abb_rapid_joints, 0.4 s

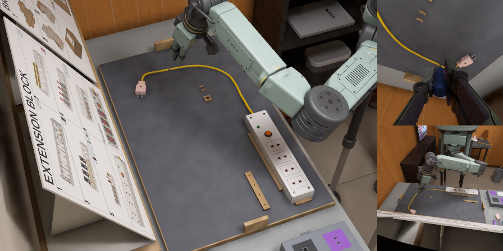R joints -42 96 71 110 82 83 169, 711 -182 155, 20 -34 -92, 86 52 0, 14. Torso joints 606. Base. Camera 972 861 1124, -17 -63 -76, -96 28 -2
MoveAbsJ [-41.9,95.9,70.5,109.6,82.0,83.3,168.9], vmax, fine, tool0;
g_MoveTo 13.7;
Set_torso [606.2];
Set_base [0.0,0.0,0.0];

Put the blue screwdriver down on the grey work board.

MoveAbsJ [-39.3,91.5,74.2,107.3,87.6,76.9,172.2], vmax, fine, tool0;
g_MoveTo 5.2;
Set_base [0.1,0.0,0.0];
